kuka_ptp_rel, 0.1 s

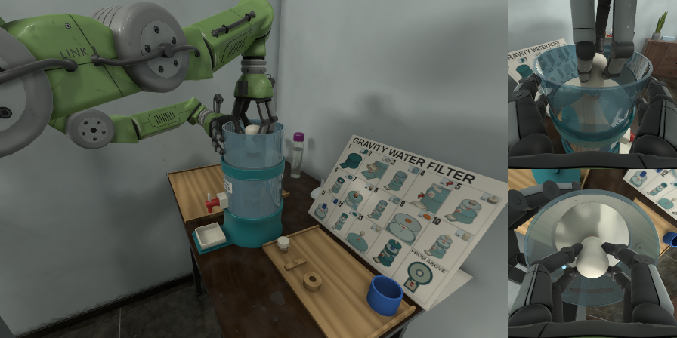R joints -21 5 83 22 125 142 -141, 533 -23 303, 0 0 -100, 29 -96 0, 25, tips 19 -20 145, 18 21 145, -18 18 145, -18 -18 145. L joints 8 1 30 66 118 -114 43, 531 14 282, 11 -98 -17, -99 -11 0, 126, tips 19 80 143, 18 -80 143, -18 -78 144, -18 78 144. Torso joints 787. Base. Camera 160 -473 471, 58 70 -42, 77 -64 1

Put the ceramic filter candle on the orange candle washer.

R: PTP_REL {A1 0.05, A2 -0.34, A3 0.11, A4 0.03, A5 0.30, A6 -0.40, A7 0.25}
R: GRIP(9.8)
L: PTP_REL {A1 0.00, A2 -0.02, A3 0.05, A4 0.05, A5 0.01, A6 -0.01, A7 0.08}
